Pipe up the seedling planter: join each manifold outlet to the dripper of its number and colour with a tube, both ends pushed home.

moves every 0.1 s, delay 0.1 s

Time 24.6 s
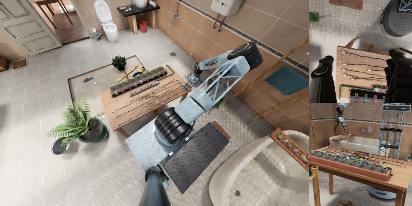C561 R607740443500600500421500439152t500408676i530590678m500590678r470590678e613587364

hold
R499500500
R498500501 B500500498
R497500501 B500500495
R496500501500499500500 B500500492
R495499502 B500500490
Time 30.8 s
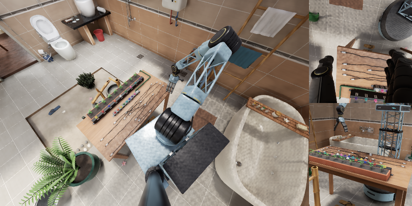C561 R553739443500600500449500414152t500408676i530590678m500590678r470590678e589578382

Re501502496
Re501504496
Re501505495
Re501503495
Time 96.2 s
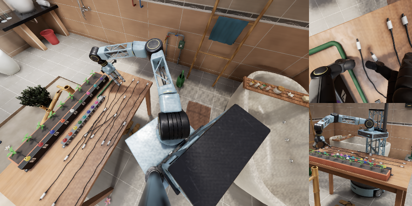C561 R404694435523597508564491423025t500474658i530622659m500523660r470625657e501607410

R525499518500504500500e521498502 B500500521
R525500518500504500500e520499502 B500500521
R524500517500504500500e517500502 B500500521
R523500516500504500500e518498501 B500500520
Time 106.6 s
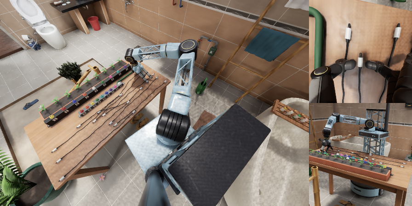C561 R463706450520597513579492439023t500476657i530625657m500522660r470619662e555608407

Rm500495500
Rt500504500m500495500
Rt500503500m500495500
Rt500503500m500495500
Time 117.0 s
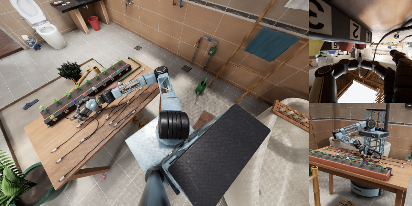C561 R345686340407523471529499404005t500483658i530591678m500511661r470591677e515660407

Ri500503499m500480487r500503499
Ri500505498r500505498
R500502499
R500504499501500500500i500504499r500504499
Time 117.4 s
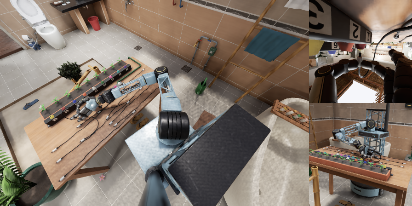C561 R345686340407523471529499404005t500483658i530590678m500511661r470590678e515660407

R500505500e499498501
R500504500e499498501
R500503500e499499500
R500503500e500499500
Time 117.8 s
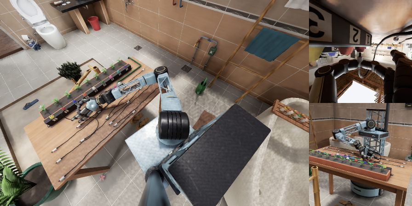C561 R345688340407523471529500404005t500483658i530594677m500511661r470594677e514660407

R500503500
R500503500
hold
R500502500t500515491i500501499m500477485
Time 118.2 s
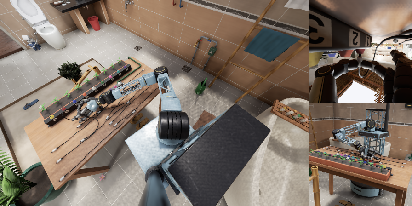C561 R345689340407523471529500404005t500483658i530594677m500511661r470594677e514661407

Rt500517489m500474481r500501499
Rt500519487m500470478
Rt500523484m500466472
Rt500525482m500464469
R500502500
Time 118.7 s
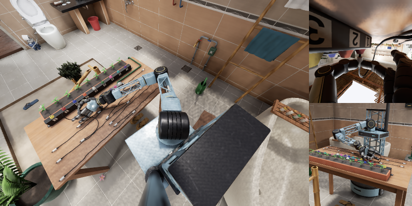C561 R345689340407523471530500404005t500483658i530595676m500511661r470595676e514661407

hold
Rt500524482
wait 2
R500498500
R500494500e500500500
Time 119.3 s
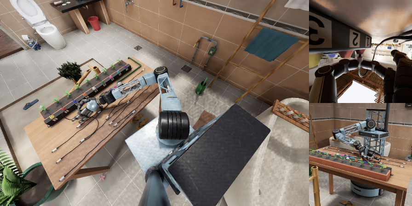C561 R345689340407523471530500404005t500483658i530595676m500511661r470595676e514661407

R500491499t500523483i500499500m500465471r500499501e500500500
R500491500t500520486i500495502m500469476r500495502e502499501
R500489500t500517489i500491503m500473481r500491504e501497501
R502486501501499500500t500514491i500492503m500477485r500493503e502493502
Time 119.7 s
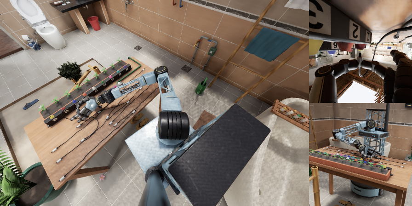C561 R345686340407523471529500404005t500483658i530592677m500511661r470593677e514660407

R509478506506499500500t500512493i500498501m500481488r500498501e507478506
R516472513512498500500i500503499r500503499e514462510
R521473518517498498500t500513492i500506498m500479486r500505498e516445512
R522479519520498496500t500512492m500481487e516437511
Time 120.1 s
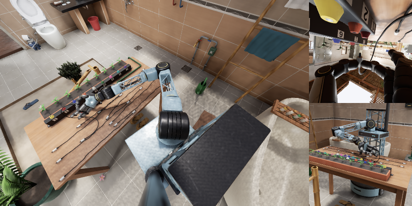C561 R350676343408526472531511406005t500483659i530589678m500511661r470589679e517652410

R522481519522498494500t500515490i500504499m500477484r500504498e512433507
R525483521523498493500t500517489m500474481
R528485523524498492500t500519487i500502499m500471478e518434500
R532488527527498490500t500521485m500468474e520442496
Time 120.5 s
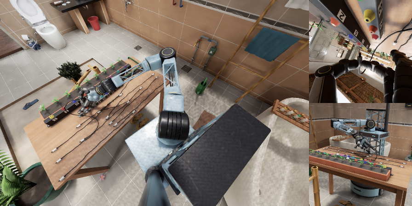C561 R360669352411541481536538414005t500483659i530594677m500511661r470594677e524624413

R537490531529499487500t500523483m500465471e521446493
R539493533528500486500t500524482m500464469e522454492
R538495532526500485500e520468493
R536498532523501485500e513460490
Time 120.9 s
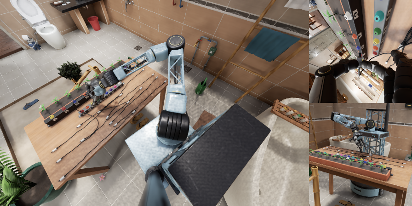C561 R375666365420560500546561435004t500483658i530595676m500511661r470594676e533603411

R535498531522501485500e508445485
R536498530521501485500e503438480
R537499532519502484500e502439478
R540500535518503482500e499440475
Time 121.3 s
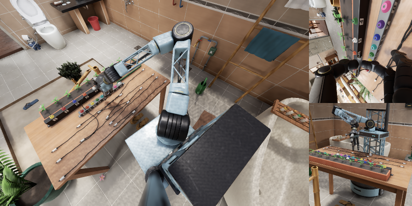C561 R391666379434572521559567456004t500483658i530595676m500511661r470594676e539583405

R542499538517503481500e498443473
R546499541516503479500e497447472
R548499543514504478500e496452472
R549500545511505478500e495459473
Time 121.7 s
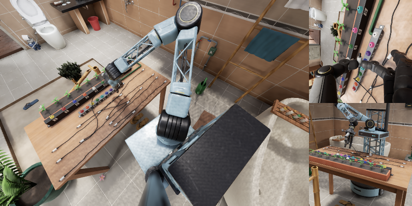C561 R410666395456580541575558469004t500483658i530595676m500511661r470594676e540561394

R549500545508506479500e495467477
R550500546505507479500e496475481
R550500546503507480500e498483486
R549503546499508482500e501492493
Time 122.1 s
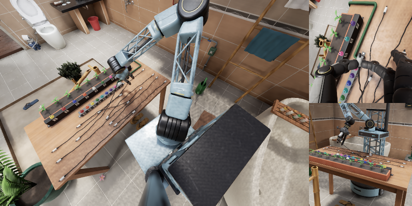C561 R431665414484584552587537468004t500483658i530595676m500511661r470594676e540546385

R549507547496509484500e503500500
R549514547492510486500e506510507
R548521545489510488500e509520513
R545530543487510491500e511530519
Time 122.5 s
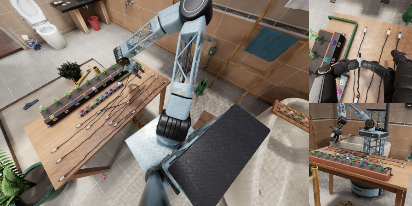C561 R452669433508589546588515456004t500483658i530595676m500511661r470594676e542545384

R542538541485509494500e512537523
R538546536484508496500e512545526
R533549531485508498500e512549526
R524543523489507500500
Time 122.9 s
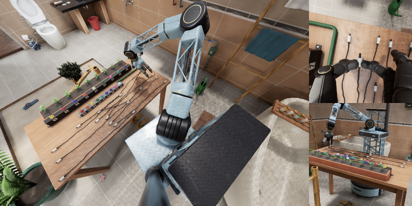C561 R469686448520595523583496444004t500483658i530595676m500511661r470594676e547560392

R516532515493505501500
R507523507497503501500
R502518502t500523483i500499500m500465471
R500514500t500520486i500495502m500469476r500496502
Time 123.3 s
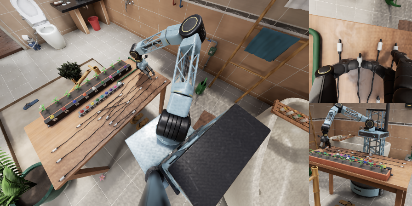C561 R475699453520597512579491439004t500483658i530595676m500511661r470594676e550574399

R500510499t500517488i500491503m500473481r500492503e501507503
R500507500t500514491m500478485
R500505500t500512492i500498501m500481488r500498501
Rt500513491i500504499m500479486r500501500
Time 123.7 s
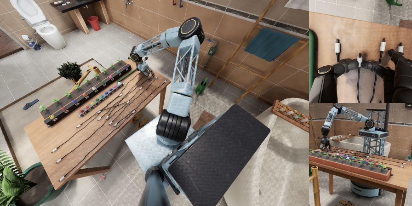C561 R475703453520597512579491439005t500483658i530587679m500511661r470590678e550577400

Rt500516490i500506498m500475483r500502499
R500502500t500518488i500505498m500472480r500503499
Rt500520486m500469476
Rt500522484m500466473r500502499
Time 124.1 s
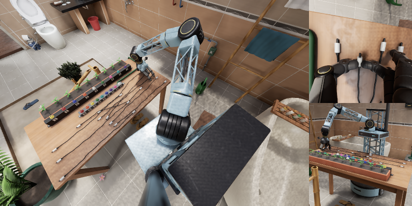C561 R475704453521597512579491439005t500483658i530593677m500511661r470594677e549577401

Rt500517489m500473481
Rt500505497i500499500m500491495r500499500
R500502499t500499500m500500501
Rm500501500
R500501500t500499500
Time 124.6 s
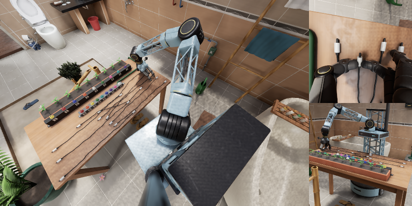C561 R475704453521597512579491439006t500482659i530592677m500511662r470594676e549577401

Rt500498500m500501500r500499501
Rt500496500m500504500
Rt500494500i500511495m500509500r500506497
R500499500t500492500i500520490m500511499r500520489
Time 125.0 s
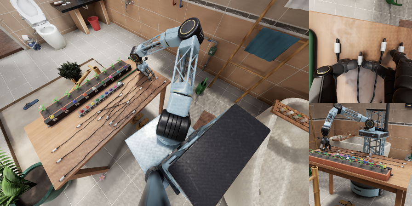C561 R475704453521597512579491439010t500480658i530592677m500513661r470595676e549577401

R500496500t500490500i500524487m500512499r500518490
R500491500t500488501i500519488m500511499r500523485
R500485499t500488501i500514490m500511500r500515489
R500480500i500508493m500509500e504490494
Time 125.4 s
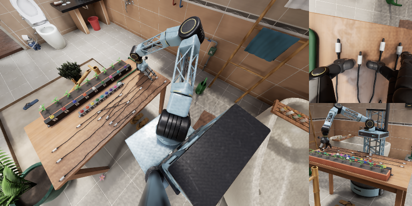C561 R475702453520597513579491439034t500469659i530617663m500527660r470618663e550576400

R500479500t500495500i500505495e504490494
R500483500t500498499i500503497e503491495
R500490500r500501499e501494497
hold
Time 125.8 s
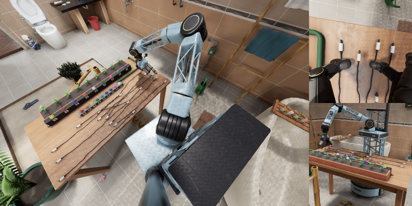C561 R475694453520597513579492439048t500463658i530624657m500534660r470624658e551572398

hold
R500502500
R500510500500501500500t500503500m500497500
R500519501500502500500t500507500m500493500
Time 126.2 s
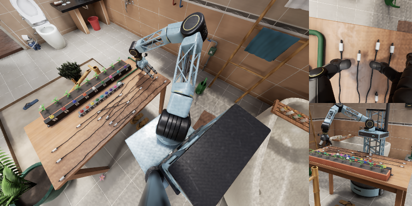C561 R475694453520597513579492439048t500463658i530625657m500534660r470625657e551571397

R501525502500503500500t500510500m500490500e496515508
R501525502500503500500t500507500m500495500e497517508
R501521501t500505500m500495500e498515507
R500516500t500503500m500496500
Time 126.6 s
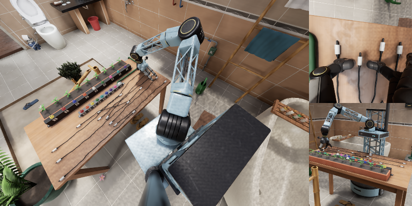C561 R475704454521597512576491436031t500471658i530625657m500526660r470625657e549577400

R500508499
R500503499t500502500
Rt500499500m500497499
Rt500503499i500495504m500491496r500496503
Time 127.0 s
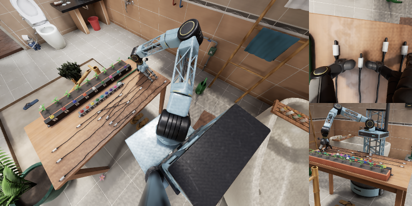C561 R475706454520597512576492436025t500474657i530625657m500522660r470625657e549579401

Rt500507497i500493506m500484492r500493506
Rt500515494i500493506m500475486r500493506
Rt500522489i500492506m500469479r500492506
Rt500520490i500492506m500474484
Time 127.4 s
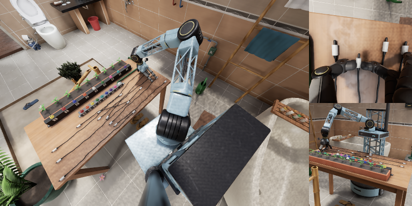C561 R475707454521597512576491436008t500479655i530618662m500510654r470621660e549579401

Rt500522488i500492505m500473482r500492506
R500499500t500524486i500492505m500470480r500492506
R500497500t500525485i500492505m500469478
R501492500t500525484i500492505m500468476r500492506
